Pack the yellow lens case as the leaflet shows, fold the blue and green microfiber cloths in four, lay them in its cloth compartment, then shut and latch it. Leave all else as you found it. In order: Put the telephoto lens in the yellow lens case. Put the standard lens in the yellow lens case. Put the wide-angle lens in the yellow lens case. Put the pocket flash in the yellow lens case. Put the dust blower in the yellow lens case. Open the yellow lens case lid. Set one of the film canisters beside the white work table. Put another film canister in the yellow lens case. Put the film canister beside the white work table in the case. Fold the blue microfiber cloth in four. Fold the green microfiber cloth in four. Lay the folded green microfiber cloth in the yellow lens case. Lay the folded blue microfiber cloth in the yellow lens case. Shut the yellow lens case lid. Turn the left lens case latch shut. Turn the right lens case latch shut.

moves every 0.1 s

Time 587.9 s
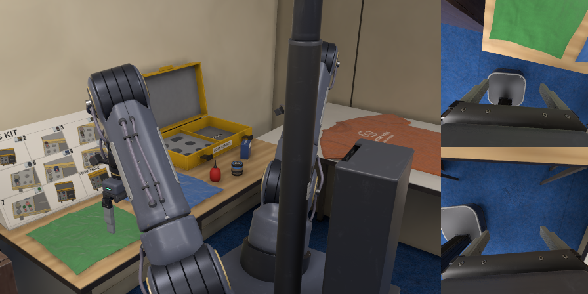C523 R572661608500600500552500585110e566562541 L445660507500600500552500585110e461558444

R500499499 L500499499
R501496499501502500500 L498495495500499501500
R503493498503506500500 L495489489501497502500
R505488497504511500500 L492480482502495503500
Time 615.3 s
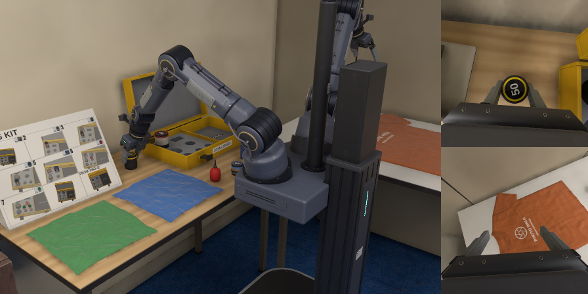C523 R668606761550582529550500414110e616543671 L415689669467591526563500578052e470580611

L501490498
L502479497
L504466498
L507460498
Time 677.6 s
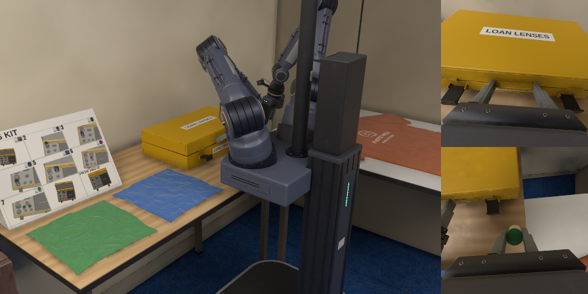C523 R557672727483598514563500578032e601545710 L509679701439562550563500578080e497581664

R500531498e490526542
R500533499e499534545
R499528500e504534538
R499520500e505527527
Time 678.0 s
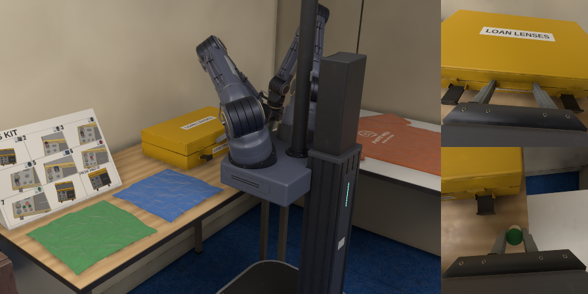C523 R557686727483598513563500578032e600558727 L509679701439562550563500578080e497581664

R499510499e503515515
R500503499e501506506
Re500501501
hold
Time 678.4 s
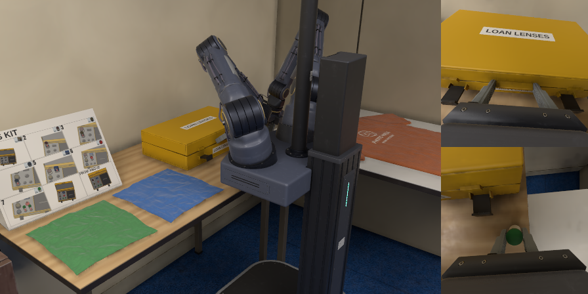C523 R557688727483598514563500578032e600562731 L509679701439562550563500578080e497581664

hold
R500501499
R500503498
R500504498
R500504499
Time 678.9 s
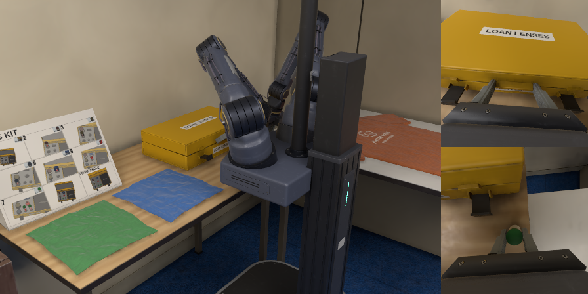C523 R557690727483598514563500578032e601563733 L509679701439562550563500578080e497581664

hold
R500501499
hold
hold
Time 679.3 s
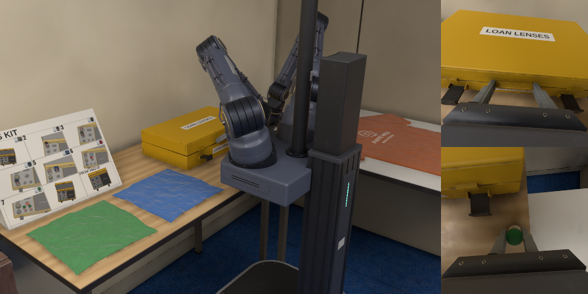C523 R556690727483598514563500578032e601565733 L509679701439562550563500578080e497581664

R500500498500500501521
hold
R500500499500500500500
hold
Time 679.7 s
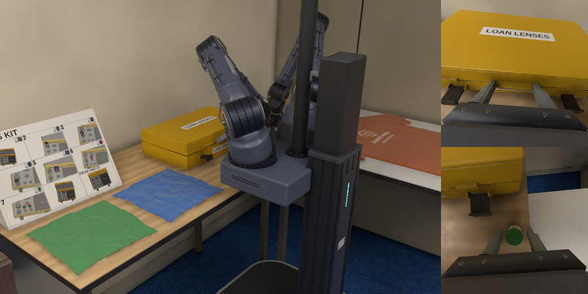C523 R556691727482597514563500578053e601565734 L509679701439562550563500578080e497581664

hold
hold
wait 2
R500489498
R500479499
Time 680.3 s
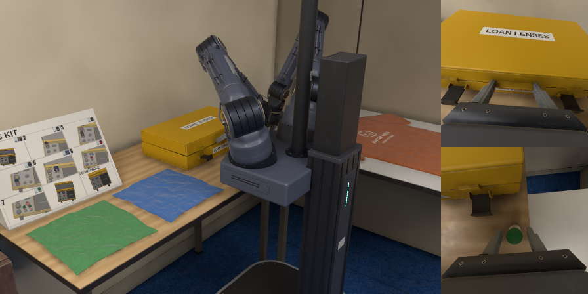C523 R556688727483597514563500578053e601563732 L509679701439562550563500578080e497581664

R500471499
R500469499
R498467500
R497468501
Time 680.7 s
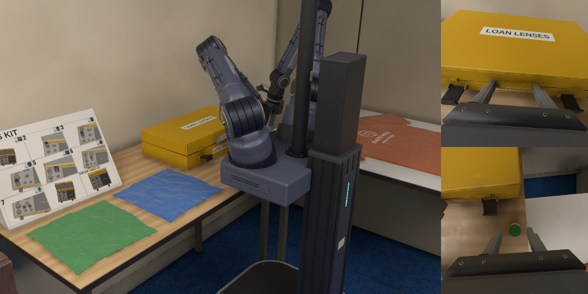C523 R556675728482597514563500578053e599548716 L509679701439562550563500578080e497581664

R497469501
R493469503
R484468507
R472473512
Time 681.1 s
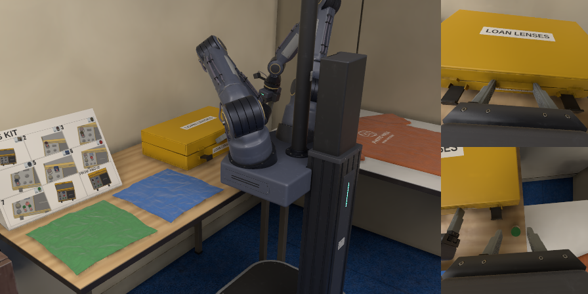C523 R551662731482597514563500578053e603542703 L509679701439562550563500578080e497581664

R462483518
R456493521
R454497523
R455498522
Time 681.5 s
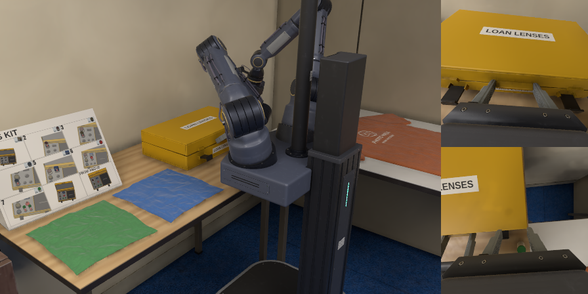C523 R533659740483598514563500578053e598546713 L509679701439562550563500578080e497581664

R454498523e476520532
R454499522
R454499521
R452499518
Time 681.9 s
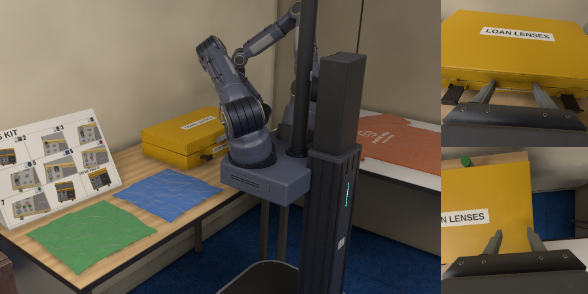C523 R514659750483598514563500578053e587554725 L509679701439562550563500578080e497581664

R452499515
R450500512
R450500508
R449501505e463524510
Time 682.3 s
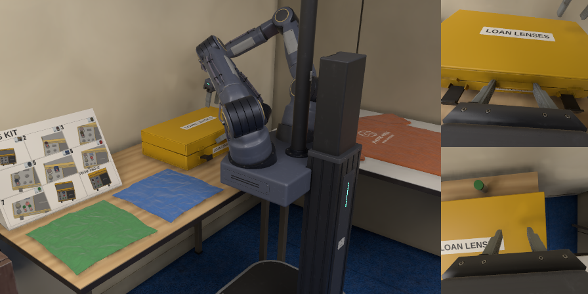C523 R493659755483598514563500578053e572563731 L509679701439562550563500578080e497581664

R449501502e462525507
R448502500e459525503
R449501499e458525499
R450501499e458527496
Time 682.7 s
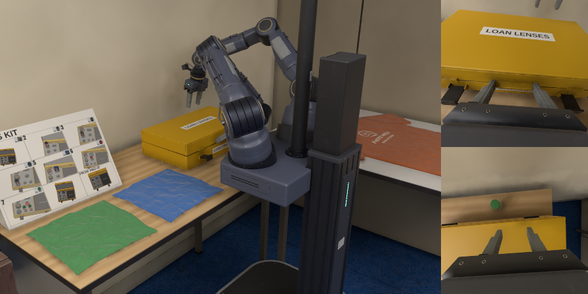C523 R471660756483598514563500578053e555573733 L509679701439562550563500578080e497581664

R450501499e457529493
R451505499e457532490
R457511500
R468517500
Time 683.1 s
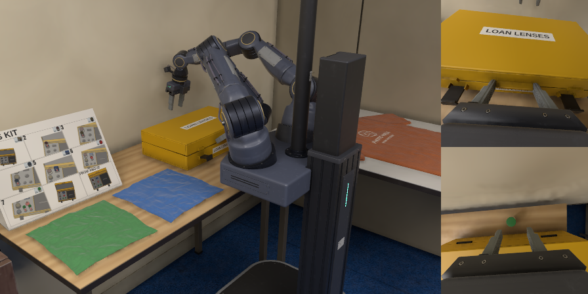C523 R452664757483598514563500578053e537586729 L509679701439562550563500578080e497581664

R482521499
R493524499
R498526499
R500526500
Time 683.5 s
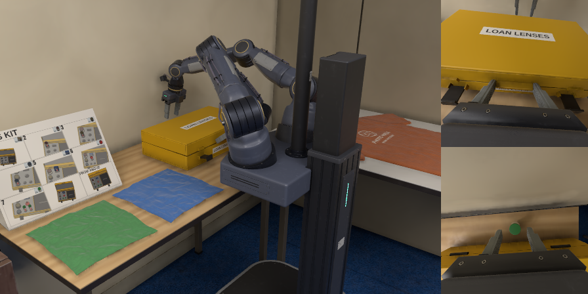C523 R448675757483598514563500578053e531595728 L509679701439562550563500578080e497581664

R500526499
R500526499
R501526498
R501523499
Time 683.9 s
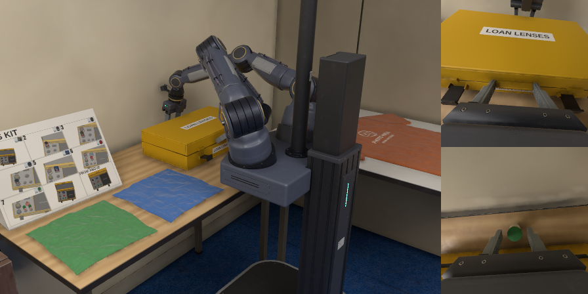C523 R448686757483597514563500578053e530601728 L509679701439562550563500578080e497581664

R500517499
R500510499
hold
hold
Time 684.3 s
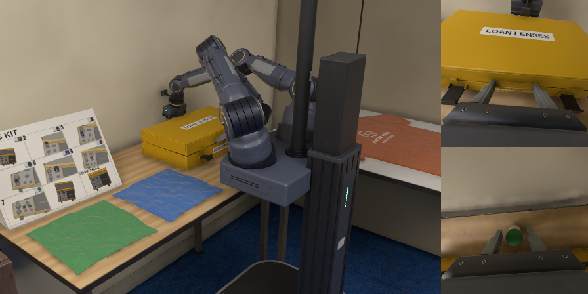C523 R448691757483597514563500578053e529604728 L509679701439562550563500578080e497581664

hold
hold
hold
R500498498
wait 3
R500499499500500500497
R500499499500500500496
hold
hold
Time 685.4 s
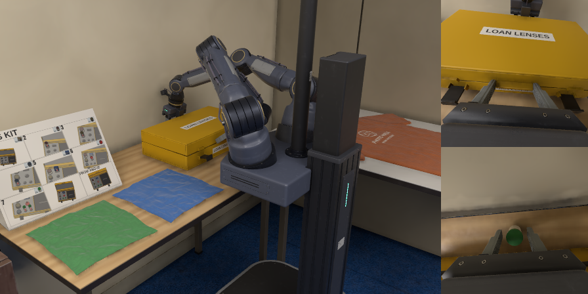C523 R448690757482597514563500578050e529604728 L509679701439562550563500578080e497581664

hold
R501499498501500500497
hold
R500498499500500500497
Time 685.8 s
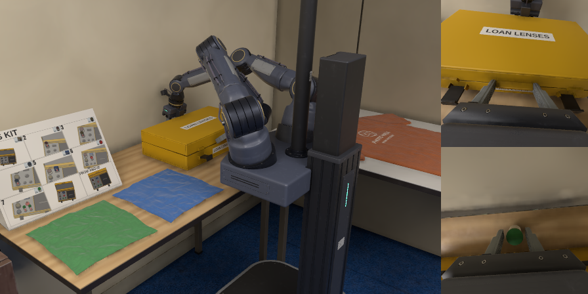C523 R448690757482597515563500578043e529603728 L509679701439562550563500578080e497581664

hold
R500499499500500500497
hold
R500499498500500500497
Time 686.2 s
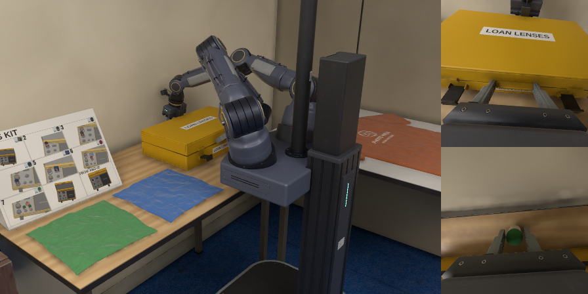C523 R448690757483597514563500578037e529604728 L509679701439562550563500578080e497581664

hold
R501499499500500500497
R501499499
R500499499500500500497
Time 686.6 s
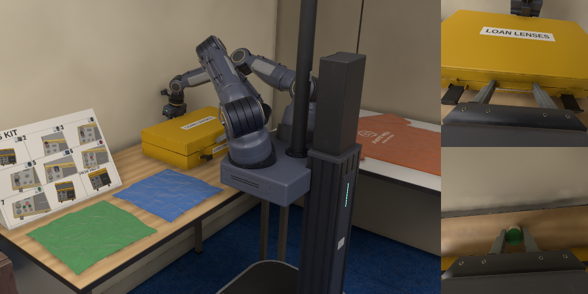C523 R448690757483597514563500578032e529604728 L509679701439562550563500578080e497581664

hold
hold
R501499498501500500497
hold
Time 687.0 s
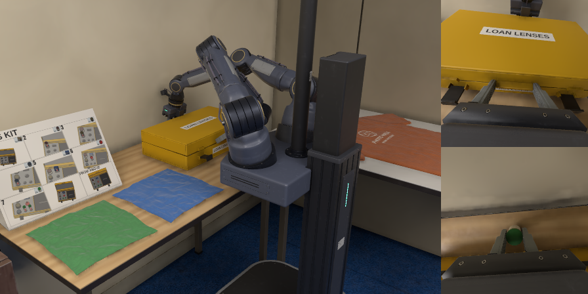C523 R448690757483597514563500578032e529604728 L509679701439562550563500578080e497581664

hold
hold
R500490499
R500480499
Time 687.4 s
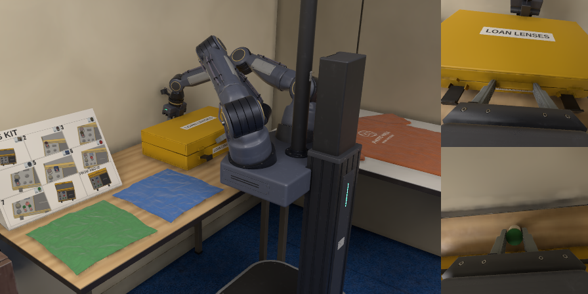C523 R448688757483597515563500578032e529603728 L509679701439562550563500578080e497581664

R500469499e505488502
R501463498
R501459499
R500460498
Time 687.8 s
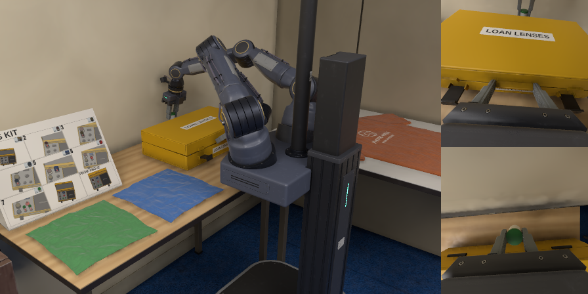C523 R449673757483597515563500578032e531595728 L509679701439562550563500578080e497581664

R500459499
R502459499
R513465498
R526472498
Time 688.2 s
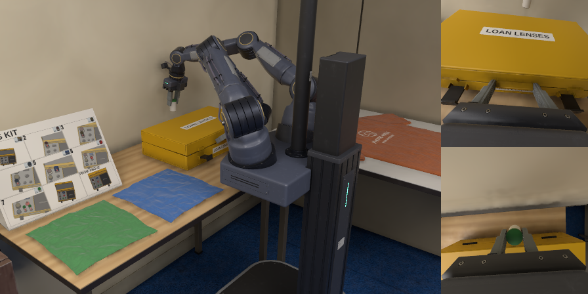C523 R452658757482597515563500578032e535586727 L509679701439562550563500578080e497581664

R539484499
R546495498
R551499498e544475512
R553499498
